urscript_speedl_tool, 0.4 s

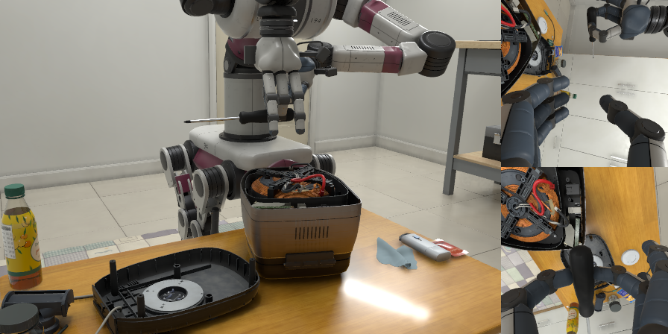R 47 140 861, 1 100 0, 20 -1 -98, 18, tips 0 -20 128, 23 78 145, 0 16 131, -23 78 145. L 65 99 1115, -51 23 -83, -18 -97 -16, 39, tips 0 29 145, 23 -28 147, 0 -28 147, -23 -28 147. Camera 477, 0 26 97, 100 -1 0

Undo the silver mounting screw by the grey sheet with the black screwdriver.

speedl(in_tool([0.045, -0.136, -0.078, 0.01, -0.01, 0.89]), a=5) # right
rq_move(248) # right
set_thumb([0.000, 0.000, 0.000]) # right
set_index([0.000, 0.000, 0.000]) # right
set_middle([0.000, 0.000, 0.000]) # right
set_ring([0.000, 0.000, 0.000]) # right
speedl(in_tool([-0.007, 0.026, 0.046, -0.18, 0.06, -0.04]), a=5) # left
rq_move(175) # left
set_thumb([0.000, 0.000, 0.000]) # left
set_index([0.000, 0.000, 0.000]) # left
set_middle([0.000, 0.000, 0.000]) # left
set_ring([0.000, 0.000, 0.000]) # left
